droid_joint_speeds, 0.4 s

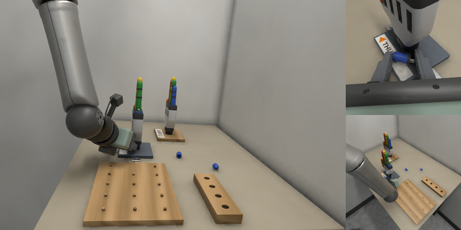R joints 7 50 -10 112 95 64 22, 577 52 27, 40 76 -50, 88 -47 0, 37. Torso joints 498. Base. Camera 577 -678 281, 17 96 -20, 98 -15 10

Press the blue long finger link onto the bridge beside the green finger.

[0.03, -0.13, -0.03, 0.09, -0.09, 0.03, 0.04, 1.00, 0.000, 0.000, 0.000, 0.000]
